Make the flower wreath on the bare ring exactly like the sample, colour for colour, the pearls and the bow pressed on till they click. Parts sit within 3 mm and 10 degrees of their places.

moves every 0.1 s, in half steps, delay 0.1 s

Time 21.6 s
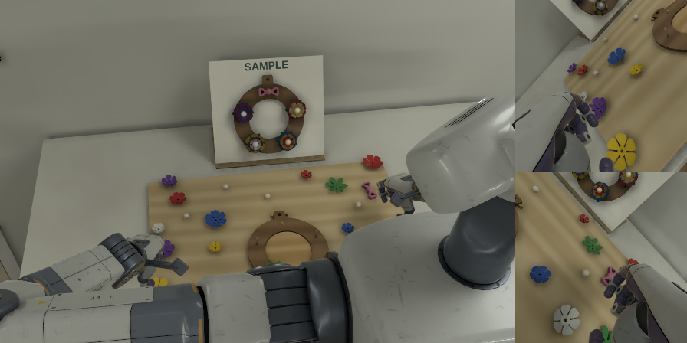C545 R586736453500600500459500591028t516517606i516577608m506544575r490540566l479539559e676672413 L453734404500600500489500401027t516483606i516424608m506456574r490460566l479461560e427637318

Lt501501503i499497504
Lt503508511i498489513
Lt500518517i498478516
Lt498525513i500477510
Lt498521505i501488503
Lt498510500i501494499
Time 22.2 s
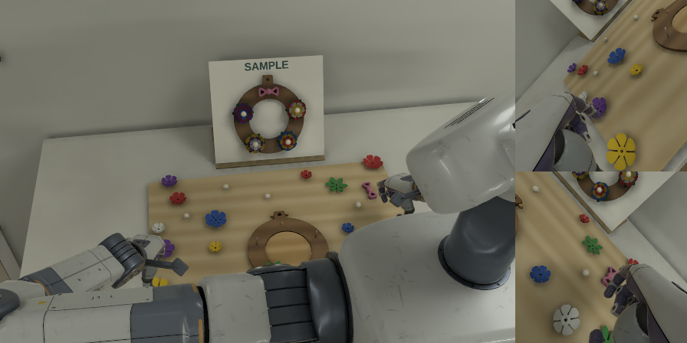C545 R586736453500600500459500591028t516517606i516577608m506544575r490540566l479539559e676672413 L453734404500600500489500401067t516508624i515397624m506456574r490460566l479461560e427637318

Lt499504499
hold
hold
R511500502500498500500
R526500506500496500500
R546502510500494500500
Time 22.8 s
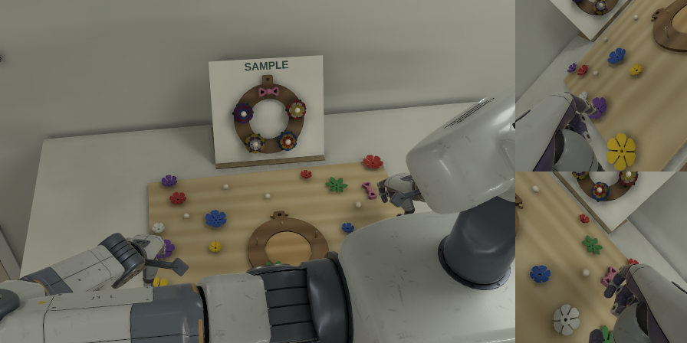C545 R587736453500600500458500591028t516517606i516577608m506544575r490540566l479539559e678671412 L453734404500600500489500401072t515512623i515394624m506456574r490460566l479461560e427637318

R557504512500492500500
R557510512500492500500
R543518509500492500500
R525516505500494500500
R509508503
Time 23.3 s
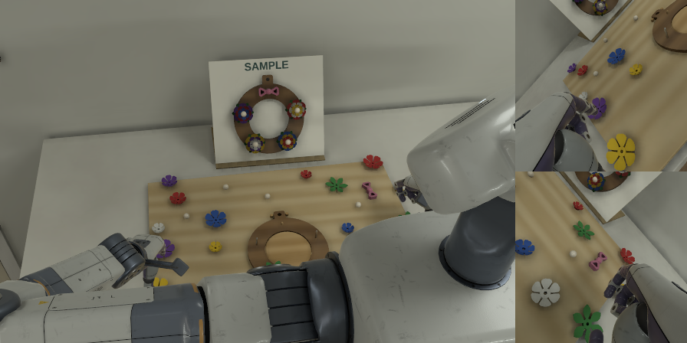C545 R599739455500600500453500588028t516517606i516577608m506544575r490540566l479539559e686667405 L453734404500600500489500401072t515512623i515394624m506456574r490460566l479461560e427637318

hold
R500500500
hold
R500504500
R500516500
R500528500
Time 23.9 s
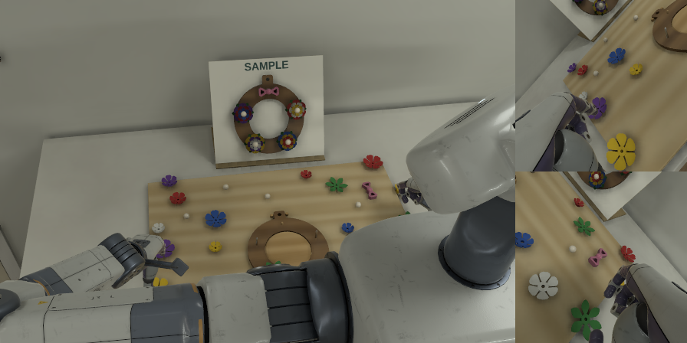C545 R600740456500600500452500588028t516517606i516577608m506544575r490540566l479539559e686667405 L453734404500600500489500401072t515512623i515394624m506456574r490460566l479461560e427637318

R500536500
R500538500
R499534498
R500526500
R502518499
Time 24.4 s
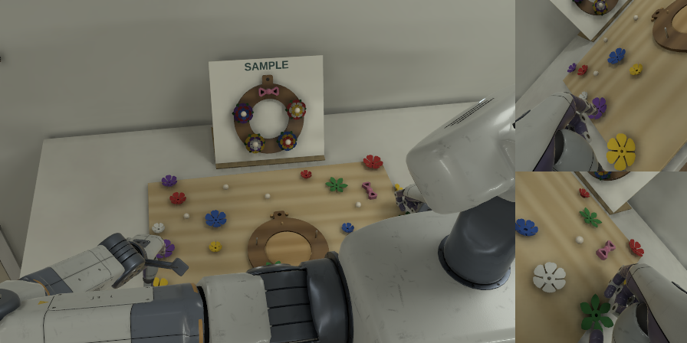C545 R600748456500600500452500588028t516517606i516577608m506544575r490540566l479539559e684671405 L453734404500600500489500401072t515512623i515394624m506456574r490460566l479461560e427637318

R500512500
R500506500
hold
hold
Rt501505500i500495500
hold
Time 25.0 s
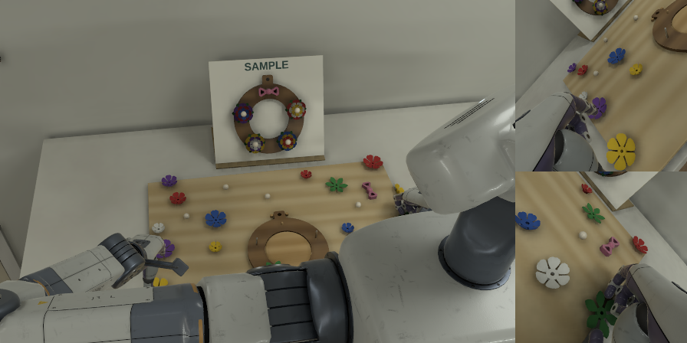C545 R600750456500600500452500588027t516517606i516576608m506544575r490540566l479539559e684672405 L453734404500600500489500401072t515512623i515394624m506456574r490460566l479461560e427637318

Ri500495500
Ri501495500
Rt500498500i500499500m500500499r500500499
Rm500500498r500500498l500500499
Rt500500499i500498500m500500497r500500497l500500498
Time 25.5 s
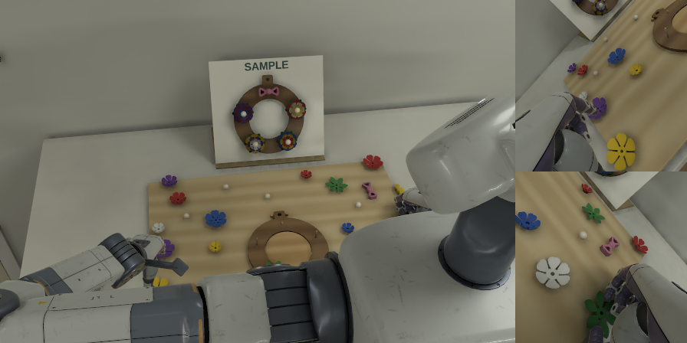C545 R600750456500600500452500588023t516520606i517571607m506544573r490540565l479539559e684672405 L453734404500600500489500401072t515512623i515394624m506456574r490460566l479461560e427637318

Rt500502500
Ri500498500m500500498r500501498l500500498
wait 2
R500478500500502500500 L500510500t500492502i500513502
R493454497500504500500 L499518498t500488502i500517502
R468436493500510500500 L499518498t500489501i500515501
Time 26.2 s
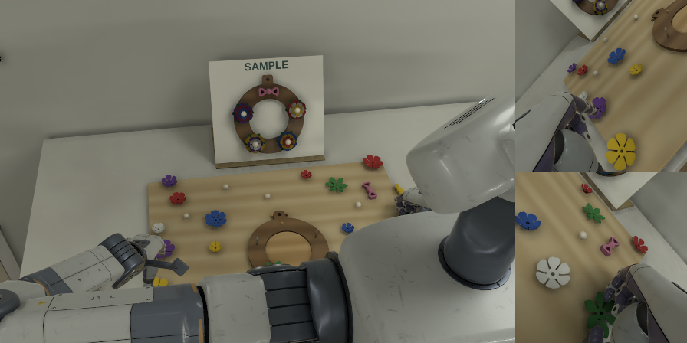C545 R600747456500600500453500588021t516521607i517570608m506544571r490541563l478539557e685670405 L453735404500600500489500401063t515508624i515403625m506456574r490460566l479461560e427638318

R438438485500514500500 L499510498t500490500i500511500
R409450478500514500500t500502499i500498499e441516555 L498508501t500491500i500503500
R395466475500514500500 L498508501t500491500i500504500
R392480475499514498500t501504500i501496500m500500504r500499503l500500503 L498508501t500499500r500500499l500500499
R430490483499510498500t501504501i500496501 Lt500498500r499500500l501500500
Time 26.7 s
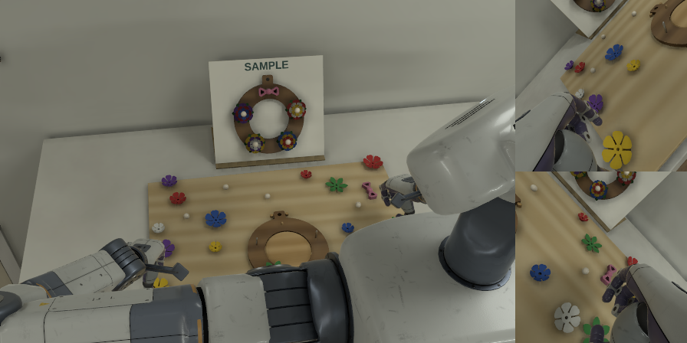C545 R581735451500600500463500593018t516523606i517568607m506544571r490541563l478539557e670675417 L453738404500600500489500401041t515492625i515416626m506456574r490460566l479461559e427640319

R470496492t501504501i500496501
Rt500503500i500495500 Lr500500501l500500501
Rt501503500i501495500
R500500500t500497500i500505500 Lt500501500i500501500
Rt498488501i498515499 Lt500500499i500503500m500500499r500500498l500500498
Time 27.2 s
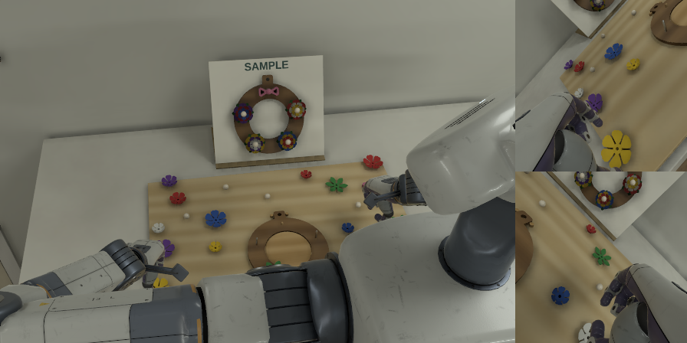C545 R574734449500600500466500594009t518528607i518562608m506543574r491540566l478539559e666677420 L453738404500600500489500401039t515491625i515417626m506456574r490460566l478461560e427640319

Lt500501500i500501500m500500501r500500499l501500500
Rt499493500 Lt500498500i500502500m500500499r500500499l501500499
Rt500498499i500503500 Lt500498500i500498500m500500501r500500501l500500501
hold
hold
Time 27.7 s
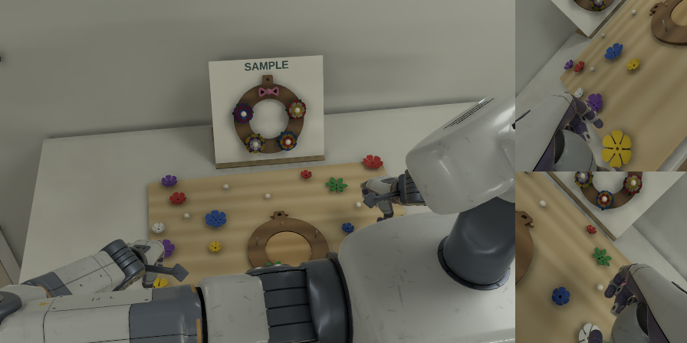C545 R574734449500600500466500594028t516517607i516577607m506544575r491540566l478539559e666677420 L453738404500600500489500401037t515490625i515419626m506456574r490460566l479461559e427640319

hold
R522500504500502500500
R549502507500506500500
R575504514501508502500
R586510516501506502500
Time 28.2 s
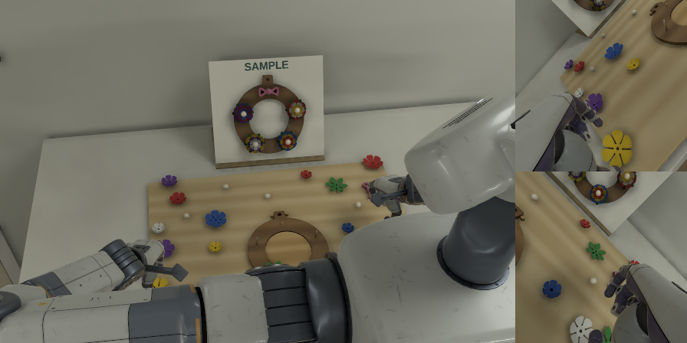C545 R582735451500600500469500595029t516517607i516577607m506544575r491540566l478539559e672674416 L453738404500600500489500401037t515489625i515418626m506456574r490460566l478461560e427640319

R578520514500506500500
R557528509500506500500
R529522504
hold
hold
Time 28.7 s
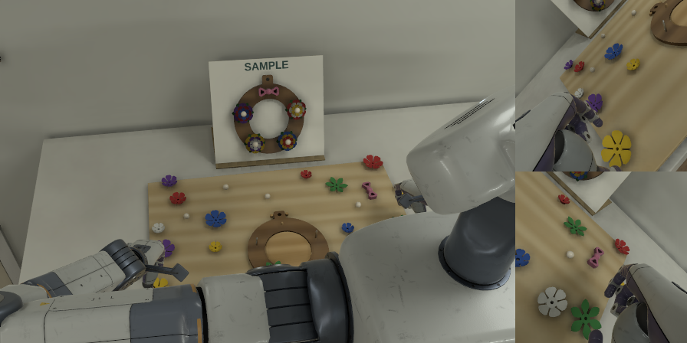C545 R595739453500600500472500596029t516517607i516577607m506544575r491540566l478539559e681672408 L453738404500600500489500401037t515489625i515417626m506456574r490460566l478461560e427640319

hold
R498512501
R498526501
R498538501
R500540500
R500538500
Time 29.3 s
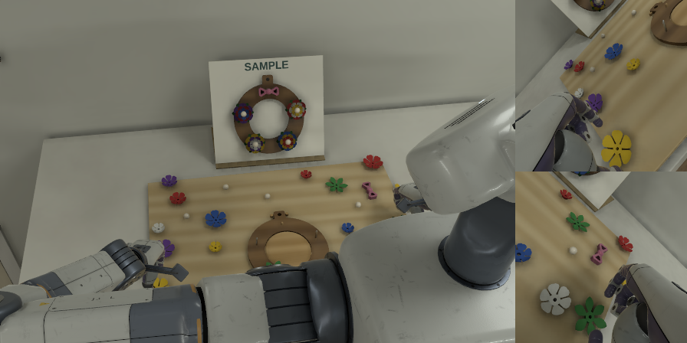C545 R595744453500600500472500596029t516517607i516577607m506544575r491540566l478539559e680675408 L453738404500600500489500401037t515489625i515417626m506456574r490460566l478461560e427640319

R500530500
R499520498
R500514500
hold
hold
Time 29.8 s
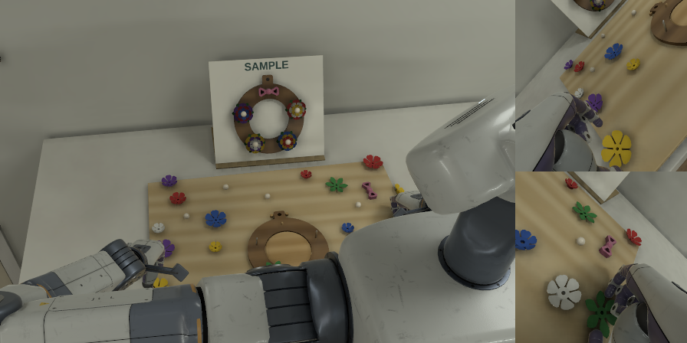C545 R594750453500600500472500596029t516517607i516577607m506544575r491540566l478539559e679677408 L453738404500600500489500401037t515489625i515417626m506456574r490460566l478461560e427640319

hold
Rt501505500i500495500
hold
hold
Rt501503500i501495501
hold
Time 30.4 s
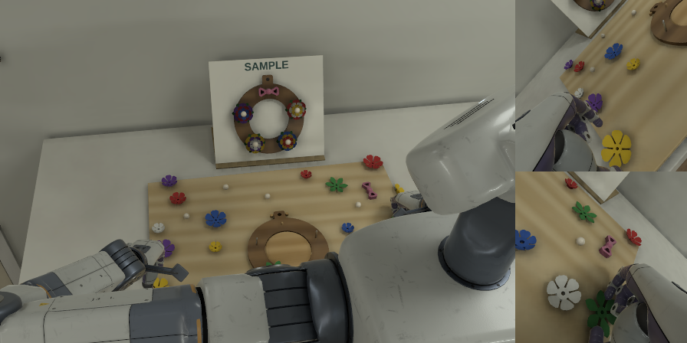C545 R594750453500600501472499596022t517521606i517572607m506544575r491540566l478539559e679677408 L453738404500600500489500401037t515489625i515417626m506456574r490460566l478461560e427640319

Rt500498500i500500501
Rt499499500i500500499m500500498r500501499l501500499
Ri500499499m500500497r499501498l501500498
Rt500501500m500500497
Rm500500498r500500498l500500498
hold
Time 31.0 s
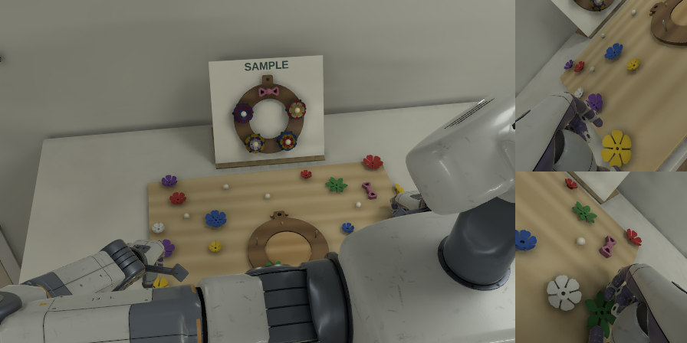C545 R594750453500600500472500596021t516521606i517571607m506544571r490541563l479539557e679677408 L453738404500600500489500401037t515489625i515417626m506456574r490460566l478461560e427640319

Rt500501500m500500499
R502492499 L500504500
R500472500 L503508501
R486448497500502500500 L503510501
R465436492500504500500 L502508499
R436440486500504500500 L499506498
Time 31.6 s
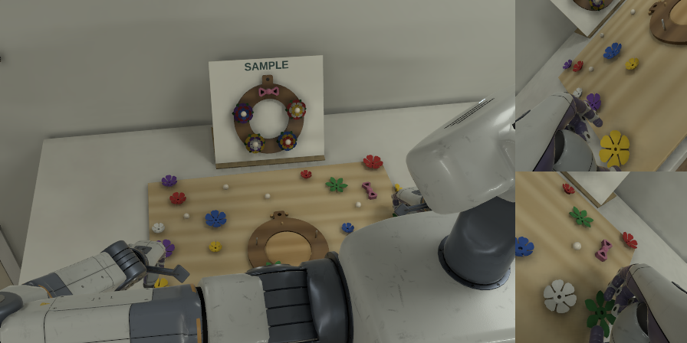C545 R593743452500600500473500596021t516521606i517571607m506544570r490540563l479539557e678675410 L453740404500600500489500401037t515489625i515417626m506456574r490460566l478461560e427641319

R413456480500504500500 L500506500
R399472477500504500500
R394482476500506500500 L500506500
R394490476
R392496475499504498500 L500504500
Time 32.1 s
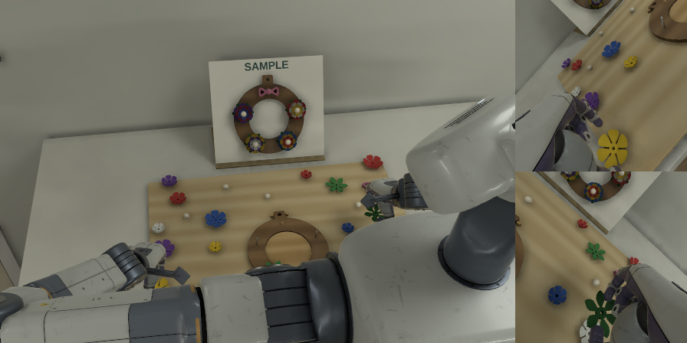C545 R570734447500600500478499597021t516521606i517571607m506544570r490540563l479539557e657682422 L453741404500600500489500401037t515489625i515417626m506456574r490460566l478461560e427642319

R394502474499504498500 L500506500
R395508475500506500500 L500514500
R410516479e402514517 L500516500
R430520483501504502500e423498515 L500514500
R459518490e450488513 L500510500
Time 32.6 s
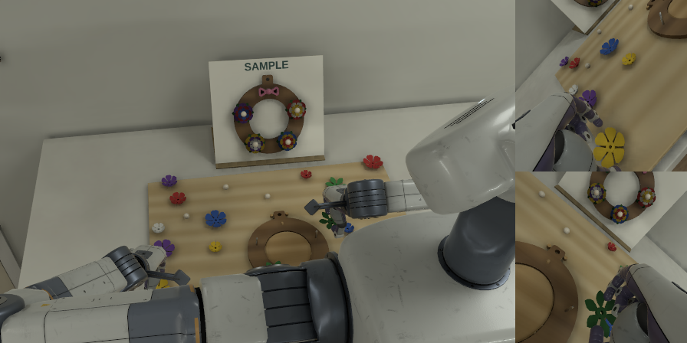C545 R545736441500600500481500598021t516521606i517571607m506544570r490540563l479539557e631686428 L453744404500600500489500401037t515489625i515417626m506456574r490460566l478461560e426644320

R482510495 L500506500
R497504499500500500500 L502504499
hold
hold
hold
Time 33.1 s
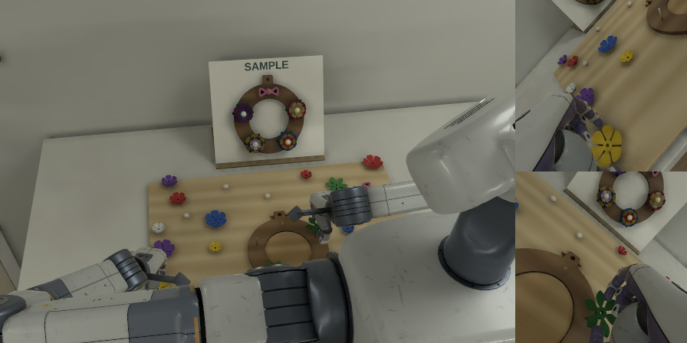C545 R541738441500600500482500598021t516521606i517571607m506544570r490540563l479539557e629685429 L453745404500600500489500401037t515489625i515417626m506456574r490460566l478461560e426645321

R500504500500502500500 Lt500496500i500504500
R500510500e495492503
R500514500500502500500e493486507 Lt500496500i500505500
R499514503e496486508 Lt500496500i500505500
R500514500 Lt500496500i500506500
R500514500 Lt500496500i500506500
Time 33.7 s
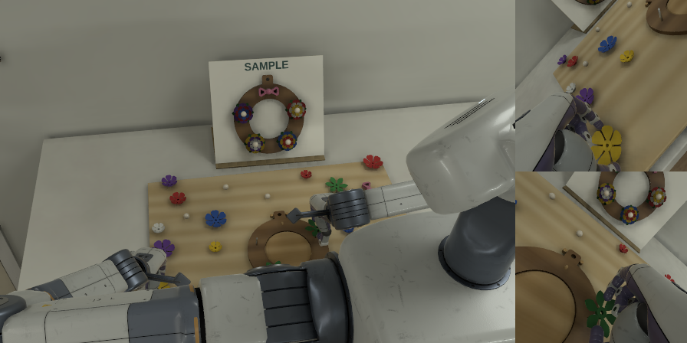C545 R541741441500600501484499599021t516521606i517571607m506544570r490540563l479539557e628683430 L453745404500600500489500401029t515484625i515424626m506456574r490460566l478461560e426645321

R500516500 Lt500499500i500503500
R500516500 Lt500498499i500503499m500500498r500500498l501500498
R500516500 Lm500500497
R500518500 Lt500495499i500504499m500500497r500500498l500499498
R500518500 Lt500495500r500499498
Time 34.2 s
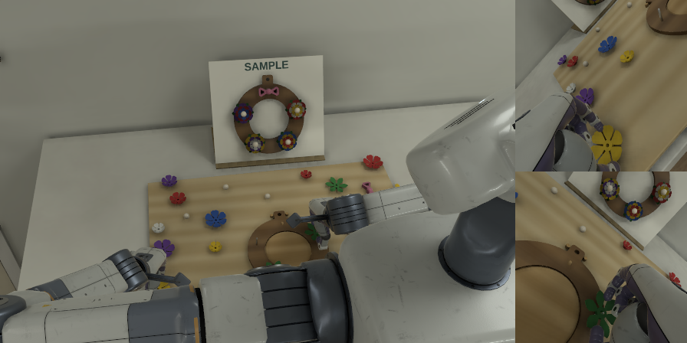C545 R541745441500600501484499599021t516521606i517571607m506544570r490540563l479539557e627685429 L453745404500600500489500401028t515484624i515426625m506456572r490460564l479461558e426645321

R499516498
R500510500
R500504500
hold
hold
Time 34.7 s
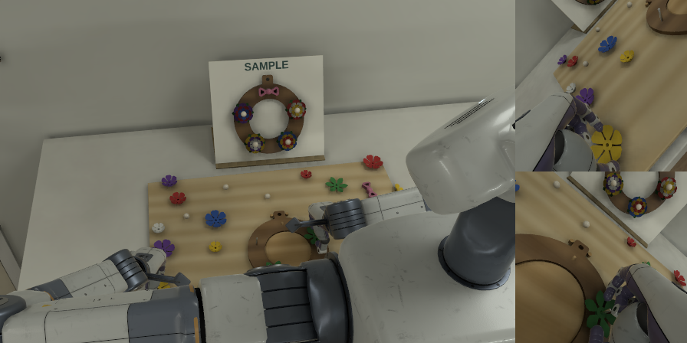C545 R541748441500600500484500599021t516521606i517571607m506544570r490540563l479539557e627686429 L453745404500600500489500401027t515483624i515426625m506456571r490459563l478460557e426645321

Ri500499500
Ri500499500
Rt500498500i500502500
Rt498496500i499504500
Rt498496501i499504500
Rt500497500i500503500m500500501r500500501l500500501
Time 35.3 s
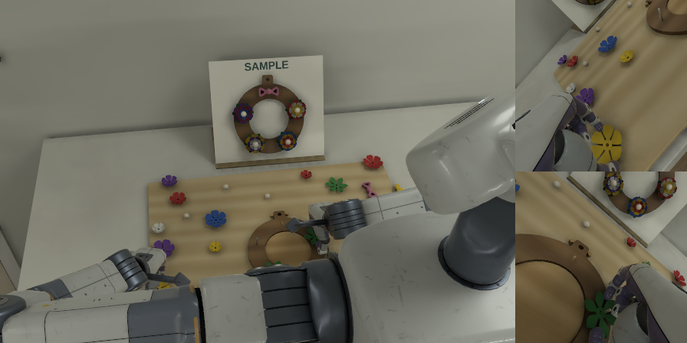C545 R541748441500600500484500599026t515518607i516575607m506544570r490540563l479539557e627686429 L453745404500600500489500401027t515483624i515426625m506456571r490459563l478460557e426645321

Ri500502500m500500503r500500502l500500502
hold
R500488500m500500502r500500502l500500502 L500490500
R500466500m500500501 L500470500
R506450515500504500500m500500501 L514450503500504500500
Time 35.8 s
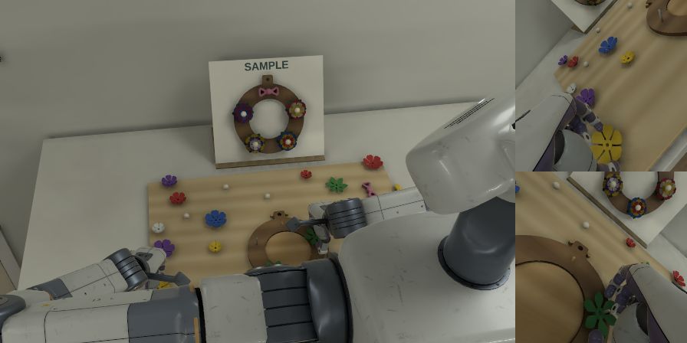C545 R541745441500600501484499599028t516517607i516577607m506544573r490540565l478539559e627685430 L453742404500600500489500401027t515483624i515426625m506456571r490459563l478460557e426643320

R516448537500510500500 L536440507500508500500
R527458567500514500500 L564446512498510501500
R536472590500514500500 L585458517500510500500
R539486605500516500500 L599472519500510500500
R541496608500516500500 L604480520500508500500
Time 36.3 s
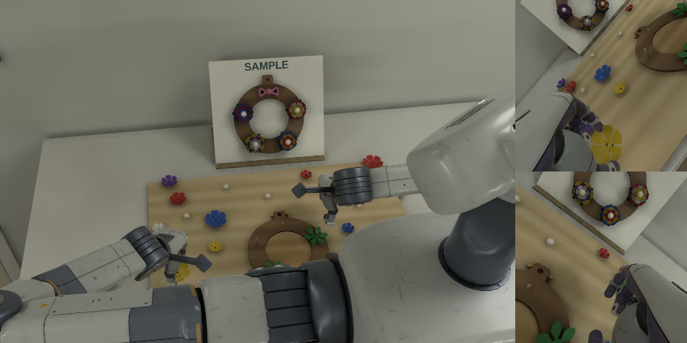C545 R548736458500600500494500600028t516517607i516577607m506544574r490540566l478539560e633677432 L470731407500600500481500402027t515483624i515426625m506456571r490459563l478460557e426644321

R539500605500516500500 L606488519500510500500
R539506602500516500500e510496500 L604494520500510500500
R535510593500516500500 L606498519500510500500
R528518568500512500500 L604500520500510500500
R517516542503508501500 L603504519500510500500e526596577
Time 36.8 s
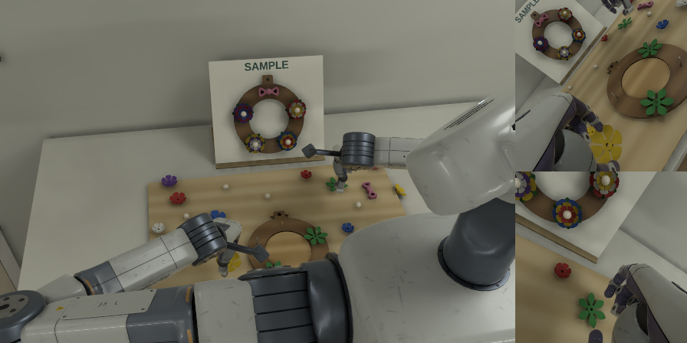C545 R557737482500600500508500600028t516517607i516577607m506544574r490540566l478539560e634675433 L497729412500600500473500404027t515483624i515426625m506456571r490459563l478460557e428667335

R507510517 L600510518500510500500
L588514514500508500500
L568520511500508500500
L542516508
L519510504
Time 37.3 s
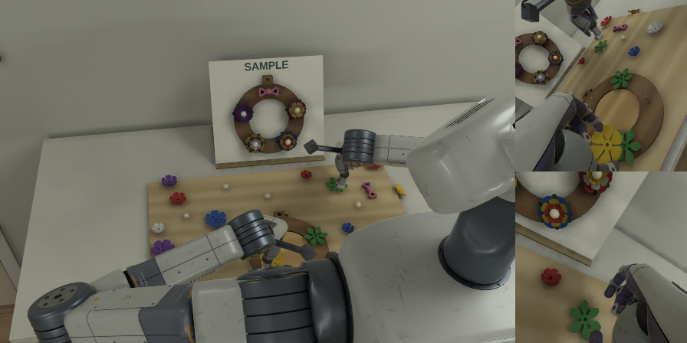C545 R558739484500600501509499600028t516517607i516577607m506544574r490540566l478539560e634676433 L516732415500600500466500406027t515483624i515426625m506456571r490459563l478460557e436685350

hold
hold
hold
R500514500 L499506498500502500500
R498528501 L498512497
R498540501 L496516498
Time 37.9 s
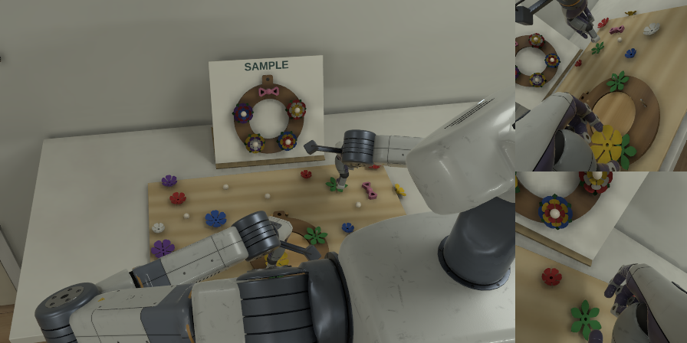C545 R558740484500600501509499600028t516517607i516577607m506544574r490540566l478539560e634677432 L517734415500600500465500406027t515483624i515426625m506456571r490459563l478460557e436686349

R500542500 L497516499
R502538499500502500500 L500516500
R500530500 L501516502
R500520500 L501516502
R500512500 L500518500
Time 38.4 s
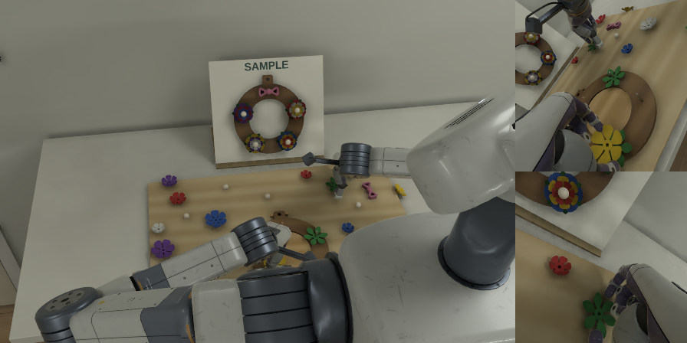C545 R558749484500600501510499599028t516517607i516577607m506544574r490540566l478539560e632681431 L516738415500600500465500406027t515483624i515426625m506456571r490459563l478460557e437687349

R500506500 L502518499
L500518500
L500512500
hold
hold
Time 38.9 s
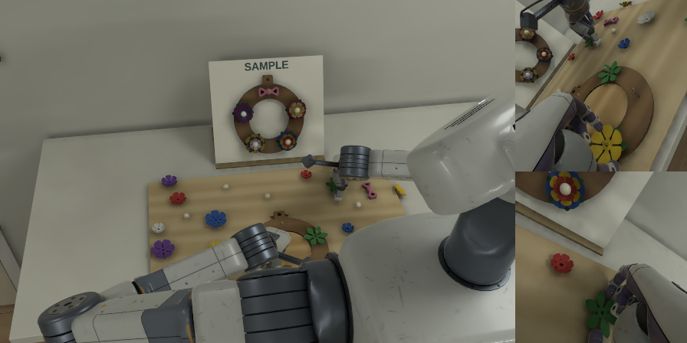C545 R558750484500600501510499599028t516517607i516577607m506544574r490540566l478539560e632681431 L516741415500600500465500406027t515483624i515426625m506456571r490459563l478460557e437689348

hold
Rt501501500i500498500 Lt499497500m500500499l501500499
Rt501505500i500495500 Lt499499500i500502500
Lt500501500i500499500m500500501l500500501
Rt501505500i501495500 Lt501502500i500497500m500500501l499500501
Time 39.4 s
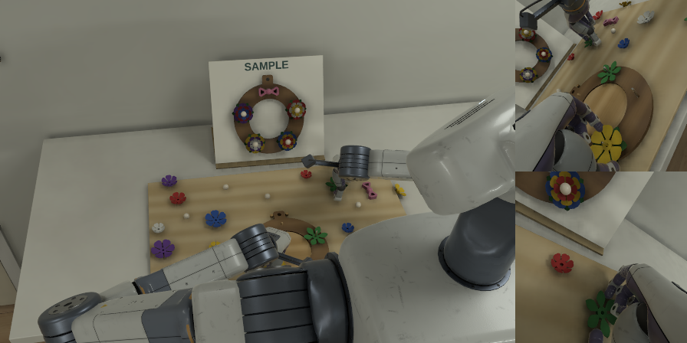C545 R558750484500600501510499599024t516519606i516574607m506544574r490540566l478539560e632681431 L517741415500600500465500406027t514484625i515426625m506456570r490459563l479460557e437689348

Ri501495500 Lt501504500i500496500
Rt500498500i500500501
Rt500499500i499500500m500500499r500500499l501500499 Lt500501500i500497500m500500501r500500501l501500501
Rm500500498r500500498l501500498 Lm500500502r500500502
Rt500502500i500499500m500500497 Lm500500502
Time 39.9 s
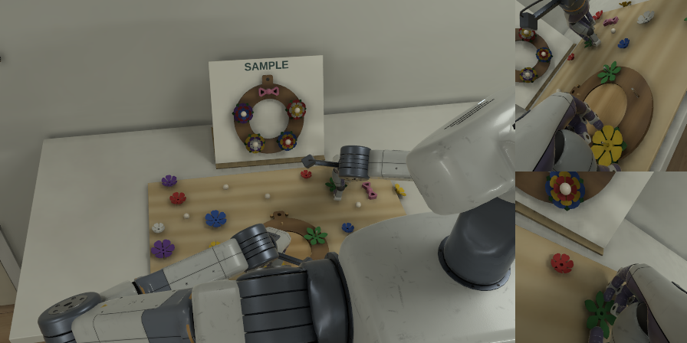C545 R558750484500600501510499599022t516520606i517571607m506544573r490540565l479539559e632681431 L516741415500600500465500406033t515487625i515421625m506456572r490459564l478460558e437689348

Rt500501500r500500498l500500498 Lm500500502r500500502l500501501
hold
Lr500501501
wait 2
R500480500500498500500 L500480500t499503500i500497500
R495456496500496500500 L494460502500502500500
R476438480500494500500t500502500i500498500m500500499 L471454508500508500500t500502500
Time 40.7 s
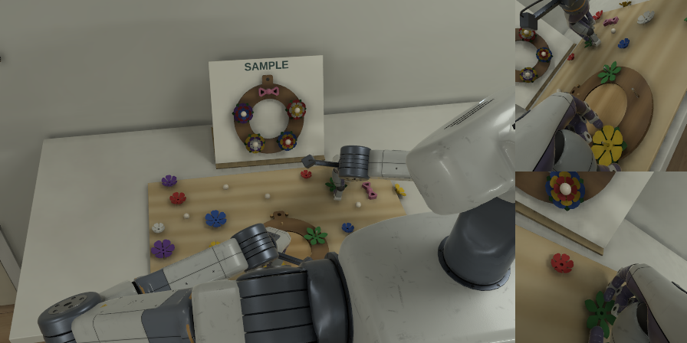C545 R558748484500600501509499600022t516520606i517571608m506544571r490540563l479539557e633679432 L516739415500600500465500406035t515488625i515419625m506456574r490460566l478461559e437687348

R455440456499492498500 L444460514500514500500
R434452436499490498500 L418474518500518500500
R423466427500488500500 L403484521500518500500
R418480421500488500500e447508500 L395492524500518500500
R417486419500488500500e437512497 L395494524499520498500
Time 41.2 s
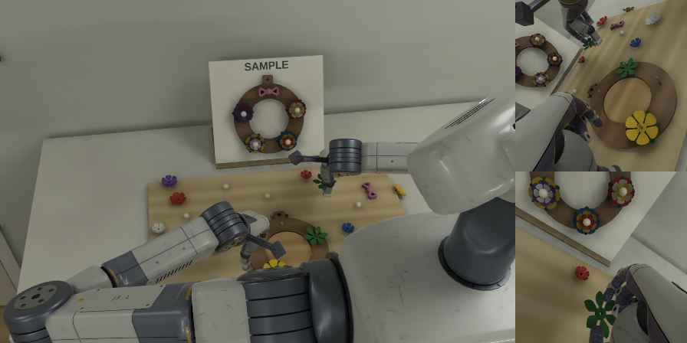C545 R544736471500600501501499600021t516521607i517571608m506544570r490540563l479539557e625676433 L499732419499600500453500412037t515489625i515418625m506456574r490460566l478461559e428669340

R417492419497490499500e431512495 L397496523499520498500
R415496420499490498500e428510491 L395498524502518499500
R416500422500490500500e426512488 L396502526502518499500
R415504420500488500500e424508485 L395504524500520500500
R419508422500488500500e423500483 L401506522500520500500
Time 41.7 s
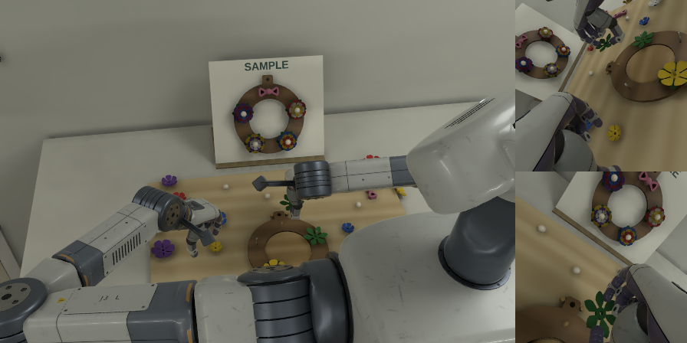C545 R522734450500600501492499600021t516521607i517571608m506544570r490540563l479539557e606679431 L472731425500600500439500420037t515489625i515418625m506456574r490460566l478461559e426660335

R424512426500488500500 L408508522500520500500
R439516440498490501500 L427514517500518500500
R456518458498492501500 L448516512500516500500
R478514479 L473512507
hold
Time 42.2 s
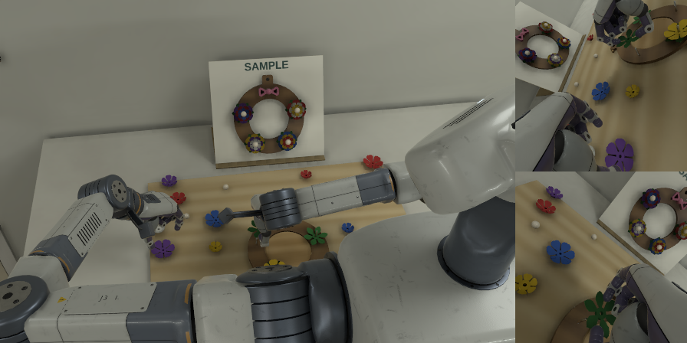C545 R507738435500600500483500599021t516521607i517571608m506544570r490540563l479539557e593680426 L453734430501600500428501430037t515489625i515418625m506456574r490460566l478461559e427663338

L500500500501500502500
hold
hold
R499504498 L497512499
R499510498 L497526499
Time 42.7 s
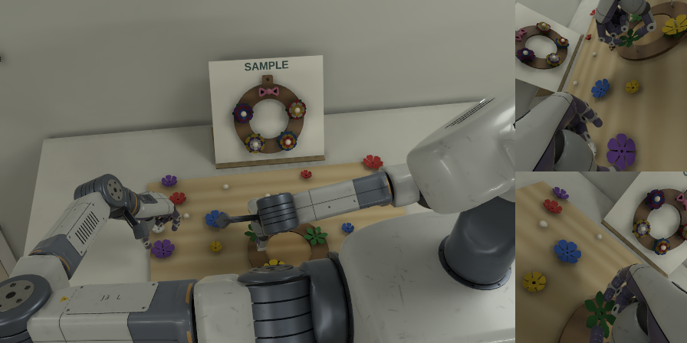C545 R506738435500600500483500599021t516521607i517571608m506544570r490540563l479539557e593681426 L453734430500600501428500431037t515489625i515418625m506456574r490460566l478461559e427663338

R502514499 L500536500
R500512500500502500500 L500538500
R500512500 L500536500
R500514500 L500530500
R500516500 L502520499
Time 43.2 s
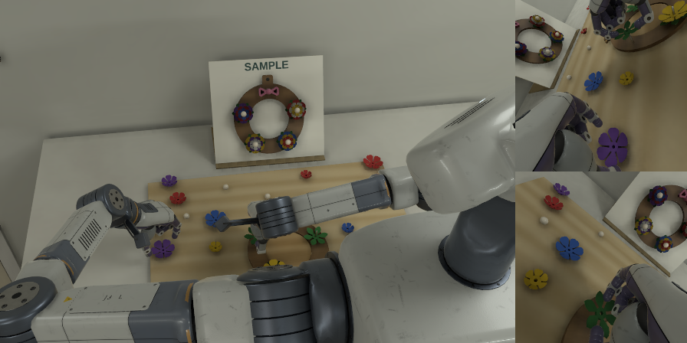C545 R506741435500600500484500599021t516521607i517571608m506544570r490540563l479539557e592682425 L453743430500600500428500431037t515489625i515418625m506456574r490460566l478461559e428667339

R500516500 L500512500
R500516500
R500518500 L500502500
R500518500
R500516500
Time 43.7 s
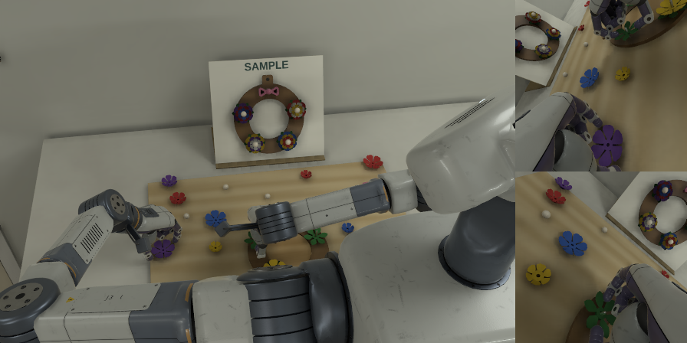C545 R506746435500600500484500599021t516521607i517571608m506544570r490540563l479539557e592684424 L453745430500600500428500431037t515489625i515418625m506456574r490460566l478461559e428668339

hold
R500504500
hold
hold
Rt500501500i500499500 Lt500495500i500505500
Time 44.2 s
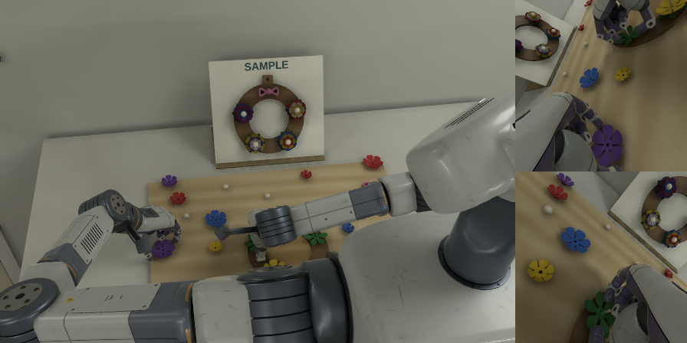C545 R506747434500600500484500599021t516521607i517571608m506544570r490540563l479539557e592684424 L453745430500600500428500431037t515489625i515418625m506456574r490460566l478461559e428668339

Rt499500500i500499500
Rt500498500i500502500 Lt500495500i500505500
Rt498496500i499504500 Lt500496500i500505500
Lt500496500i500505500
Rt500499500i499503500m500500501r500500501l500500501 Lt500501500i500501500
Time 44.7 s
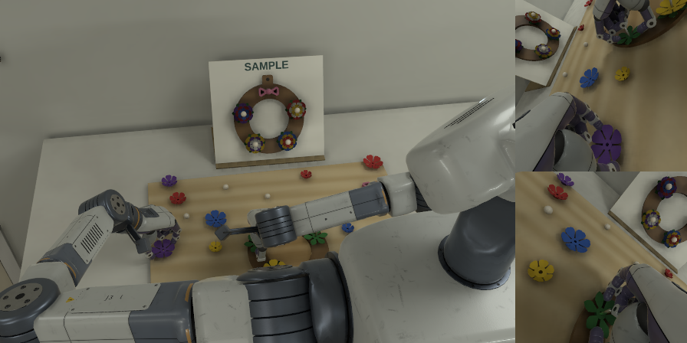C545 R506747434500600500484500599025t515518607i516574608m506544570r490540563l479539557e592684424 L453745430500600500428500431028t515483625i515424625m506456574r490460566l478461559e428668339

Rm500500503r500500502l500500502 Lt500498500i501502500m500500499r500500499l501500499
Ri500501499m500500503 Lm500500498r500499498l501499498
Rr500500502l500500502 Lt500496499i500503499m500500497
Rm500500501 Lt500496499i500504499r500500498
Rm500500501 Lm500500498l500500499
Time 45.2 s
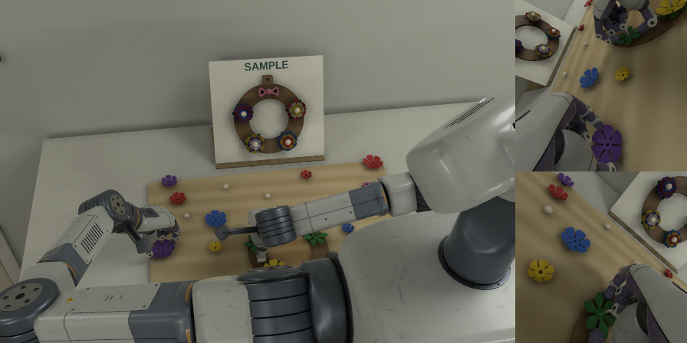C545 R506747435500600500484500599026t516518607i516576607m506544573r490540565l478539559e592684424 L453745430500600500428500431027t515483624i515425625m506456572r490459564l479460558e428668339

Li500503500
hold
R500496500t500499500i500501500 L500496500
R500478500 L500480500500498500500
R504458499500498500500t500499500e508486512 L503458501500494500500
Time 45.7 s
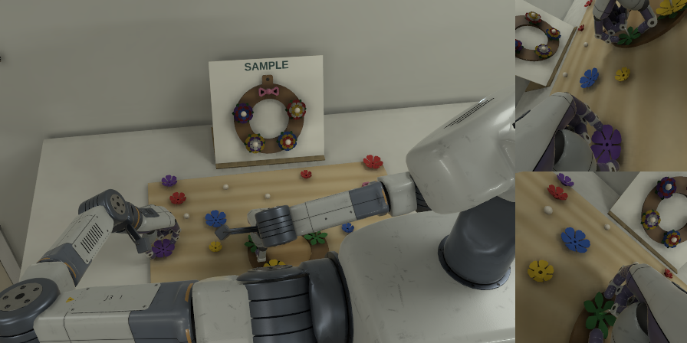C545 R506746435500600500484500599027t516517607i516576607m506544574r490540566l478539560e592683425 L453744430500600500428500431027t515483624i515425625m506456570r490460563l479460557e428667339

R528450495500486500500e539480524 L524444503500488500500
R555456488500472500500e572480533 L551440503500482500500
R585470485500464500500 L578448507500480500500
R601482481500462500500 L596462509500478500500
R609490478499462498500 L604476510500478500500
